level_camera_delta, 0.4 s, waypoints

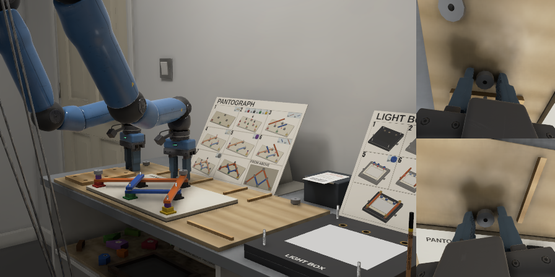R -95 389 1616, 0 100 0, 86 0 -51, 37. L -272 390 1774, 0 100 0, 60 0 -80, 37. Base. Camera 1248, 0 16 99, 100 1 0

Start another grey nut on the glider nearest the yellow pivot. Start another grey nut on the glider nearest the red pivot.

R499502499500500500463 L500501500500500500463 B500500500
